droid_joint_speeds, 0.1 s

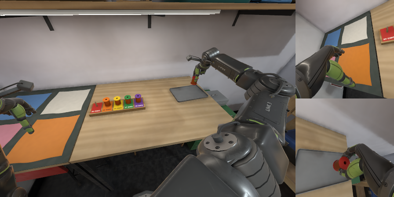R joints 43 93 -38 71 -112 65 -142, 388 -743 961, 0 -1 -100, 57 -82 1, 30, tips 15 23 124, 24 69 125, 7 68 125, -10 42 56, -22 42 51. L joints 57 2 -13 95 7 -115 15, 573 139 1009, 0 0 -100, -100 0 0, 96, tips 15 12 123, 21 -106 124, 4 -106 125, -13 -107 122, -28 -104 102. Torso joints 357. Base. Head -39 40. Camera 88 -57 1335, 59 -48 -65, -63 -78 0

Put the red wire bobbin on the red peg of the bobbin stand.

[-0.01, 0.01, 0.04, 0.57, -0.04, 0.13, 0.33, 0.84, 0.000, 0.000, 0.000, 0.000, 0.000, 0.000, 0.000, 0.000, 0.000, 0.000, 0.000, 0.000, 0.000, 0.000, 0.000, 0.00, 0.00, 0.00, 0.00, 0.00, 0.00, 0.00, 0.00, 0.000, 0.000, 0.000, 0.000, 0.000, 0.000, 0.000, 0.000, 0.000, 0.000, 0.000, 0.000, 0.000, 0.000, 0.000, 0.000, 0.000, 0.000, 0.00, 0.00, 0.00]
